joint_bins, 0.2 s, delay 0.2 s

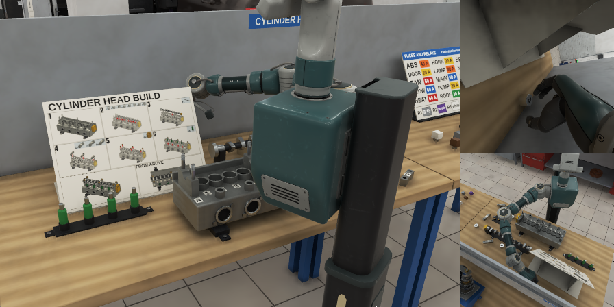R joints 83 47 -93 69 -56 41 87, 704 -198 69, 53 1 -85, 7 100 5, 48, tips 15 15 124, 23 78 126, 6 78 125, -10 40 66, -21 39 60. Torso joints 670. Base. Camera -316 764 640, 54 -73 -42, -80 -60 3

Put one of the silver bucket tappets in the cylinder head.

122 122 130 120 130 126 122 128 128 128 128 128 128 128 128 128 128 128 128 128 128 128 128 128 128 128 128
